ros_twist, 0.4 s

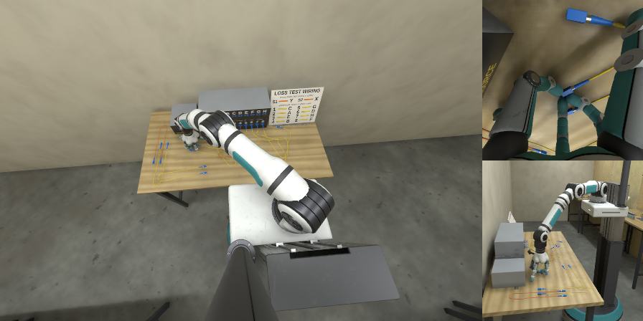R 571 453 1, 0 1 -100, -98 21 0, 11, tips 0 -13 133, 113 -37 129, 9 11 133, -8 11 133, -111 -36 131. Base. Camera 3 186 950, 41 -3 -91, -8 -100 0

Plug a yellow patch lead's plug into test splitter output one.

twist: {linear: {x: 0.000, y: 0.000, z: 0.000}, angular: {x: 0.00, y: 0.00, z: 0.00}}
gripper: {position: 0.000}
thumb: {thumb_x: 0.000, thumb_y: -0.002, thumb_z: -0.002}
index: {index_x: 0.000, index_y: 0.000, index_z: 0.000}
middle: {middle_x: 0.002, middle_y: 0.004, middle_z: -0.001}
ring: {ring_x: 0.010, ring_y: -0.013, ring_z: 0.001}
little: {little_x: 0.000, little_y: 0.000, little_z: 0.000}
cmd_vel: {linear: {x: 0.000, y: 0.000}, angular: {z: 0.000}}
